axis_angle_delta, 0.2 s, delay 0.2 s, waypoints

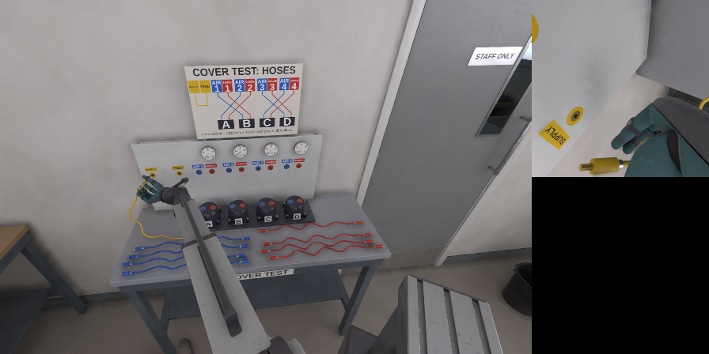R 825 -424 1082, 91 0 42, 42 -5 -91, 40, tips 22 17 122, 21 69 123, 4 74 123, -13 75 119, -28 76 107. Base. Head -64 35. Camera -8 90 1696, 35 -74 -58, -90 -43 0

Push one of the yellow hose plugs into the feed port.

position: -0.1 0.0 -0.1; rotation: 0.24 0.09 -0.97 1.9; gripper: 4.0; thumb: 0.1 0.0 0.0; index: 0.0 0.0 0.0; middle: 0.0 0.0 0.0; ring: 0.0 -0.1 0.0; little: 0.1 -0.1 0.0
base: 0.0 0.0 0.1
